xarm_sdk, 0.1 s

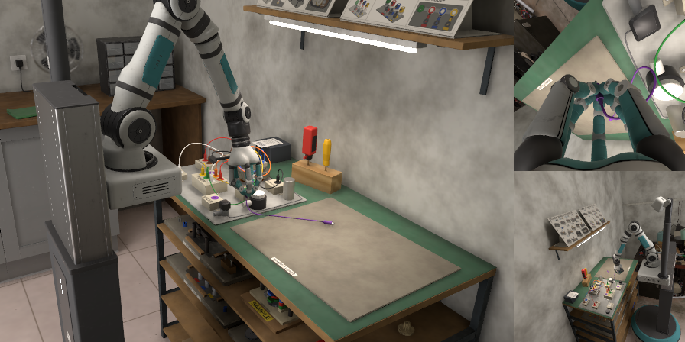R 434 -7 122, 1 -28 -96, 100 1 0, 5, tips 0 -13 142, 11 -3 146, 6 8 144, -6 7 144, -10 -4 146. Base. Camera -358 -1290 817, 50 78 -38, 85 -53 2
arm.set_servo_cartesian([433.9, -7.2, 121.6, 179.8, 16.4, 90.6])
arm.set_gripper_position(28)
arm.move_thumb(0.0, -12.6, 142.4)
arm.move_index(10.6, -3.0, 145.8)
arm.move_middle(5.5, 7.9, 144.3)
arm.move_ring(-6.2, 7.4, 144.2)
arm.move_little(-10.0, -3.9, 146.2)
base.move(0.0, 0.0, 0.0)

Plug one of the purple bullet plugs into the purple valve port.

arm.set_servo_cartesian([427.0, 25.7, 121.9, 173.0, 16.6, 72.1])
arm.set_gripper_position(181)
arm.move_thumb(0.0, 13.3, 121.5)
arm.move_index(-30.4, 9.9, 100.9)
arm.move_middle(-18.4, -25.2, 102.3)
arm.move_ring(18.7, -24.7, 103.2)
arm.move_little(31.9, 10.9, 100.2)
base.move(-0.1, -0.1, 0.0)
